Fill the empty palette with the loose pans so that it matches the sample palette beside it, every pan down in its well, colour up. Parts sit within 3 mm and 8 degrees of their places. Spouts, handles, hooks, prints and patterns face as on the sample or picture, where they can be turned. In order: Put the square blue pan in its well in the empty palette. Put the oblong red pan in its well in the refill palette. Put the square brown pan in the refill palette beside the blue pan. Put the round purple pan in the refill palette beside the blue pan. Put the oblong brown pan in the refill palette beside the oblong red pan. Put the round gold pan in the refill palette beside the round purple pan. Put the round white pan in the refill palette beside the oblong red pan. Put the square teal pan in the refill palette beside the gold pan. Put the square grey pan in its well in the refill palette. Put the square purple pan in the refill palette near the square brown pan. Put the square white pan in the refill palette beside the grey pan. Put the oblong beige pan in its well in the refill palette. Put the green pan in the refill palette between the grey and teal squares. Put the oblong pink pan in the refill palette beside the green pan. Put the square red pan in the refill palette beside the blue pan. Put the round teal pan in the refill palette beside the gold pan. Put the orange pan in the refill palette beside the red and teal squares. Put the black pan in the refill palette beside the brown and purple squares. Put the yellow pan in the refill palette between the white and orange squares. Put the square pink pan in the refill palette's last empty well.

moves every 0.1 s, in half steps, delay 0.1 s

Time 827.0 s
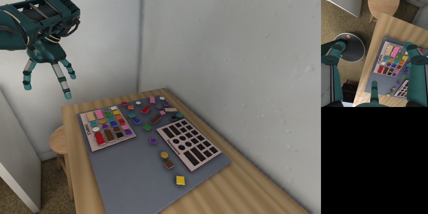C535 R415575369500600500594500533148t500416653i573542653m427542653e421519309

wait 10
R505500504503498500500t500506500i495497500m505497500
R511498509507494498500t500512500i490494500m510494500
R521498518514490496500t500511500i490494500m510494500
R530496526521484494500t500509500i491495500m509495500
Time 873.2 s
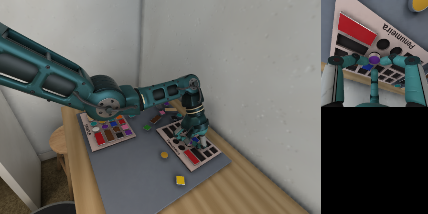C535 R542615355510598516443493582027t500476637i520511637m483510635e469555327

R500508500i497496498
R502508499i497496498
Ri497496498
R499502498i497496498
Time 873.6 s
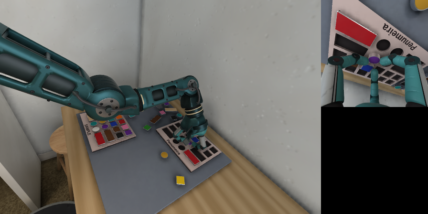C535 R542616356510598516442493582027t500476636i519511637m483510635e469555327

Ri497496498
Ri497496498
Ri497496498
Ri497496498
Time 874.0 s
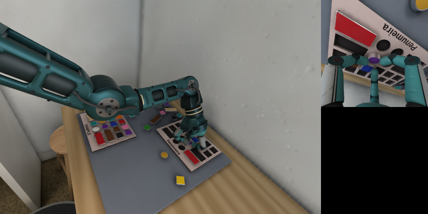C535 R542617356510598516443493582027t500476636i519511637m483510635e469555327

Ri497496498
Ri497496498
R500500500i497496498
R501500502i497496498
Ri497496498
R501502502i497496498
Ri497496498
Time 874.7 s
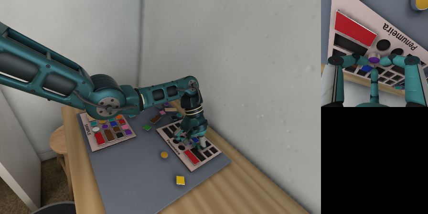C535 R542617356510598515443493582027t500477636i519511637m483510635e469555327

Ri497496498
Ri497496498
Ri498496498
Ri498496498
Ri498496498
Ri497496498
Ri498497498
Rt500501500i499499500
Rt500499500i501500500
Rt500498500i501501500m499501500
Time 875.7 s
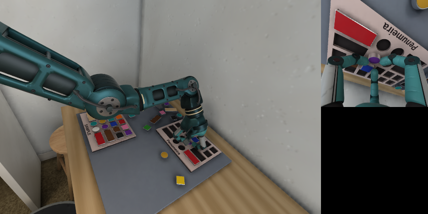C535 R542617356510598516443493582027t500477636i519511637m483510635e469555328

R500500500t500497500i502501500m498501500
R500496500i502501500m497502500
R500490500i502501500
R500486500m497501501
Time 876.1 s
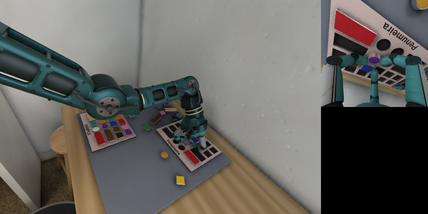C535 R542616356510598516443493582031t500474636i521512637m482511635e469555327

R500486500t500501500m498501501
R500490500m498501501
hold
Rm499501501
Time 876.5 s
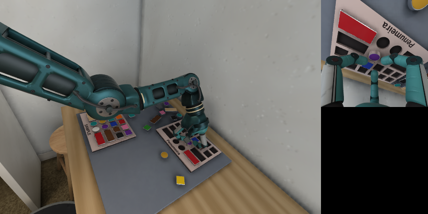C535 R542614356510598516443493582033t500474636i522513637m479512636e469555327

hold
hold
R500498500499496498500t500495500i505503499m495503500
R499498498497488500500t500494500
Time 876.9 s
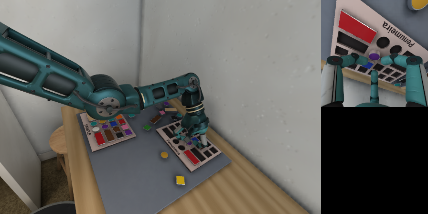C535 R542614356510598516443493582034t500475636i522513637m478513636e469555327

R498496497494478502500i504502500
R499496496492472503500m498501500
R498496494491468502500
R498498494491468502500
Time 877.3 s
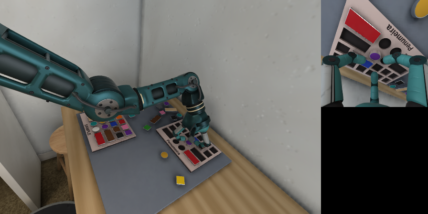C535 R542613355507599513432495573045t500469636i527515636m474515636e469556327

R497498492491468502500
R498496494491468502500
R498496494491468502500
R498496494491468502500
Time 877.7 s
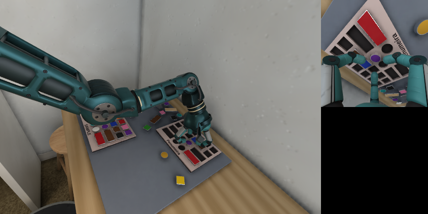C535 R541612354503600508416499554045t500469636i527515637m473515636e467558326

R498496494491468502500
R496496495494468502500
R498498497496474501500
R498500497496484501500
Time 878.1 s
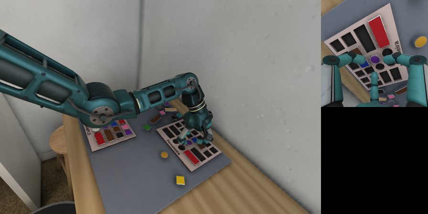C535 R541612352501600502406500533045t500469636i527515637m473515636e466559324

R499504498
R500506500500498500500
hold
hold
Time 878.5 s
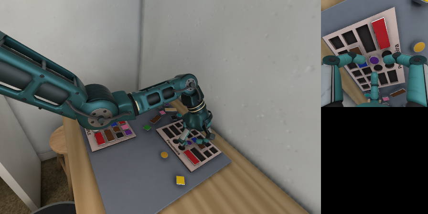C535 R540612352500600500403500526045t500469636i527515637m473515636e466560324

R500500500
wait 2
R505504506500492500500
R509506511500486500500
R506510508500490500500
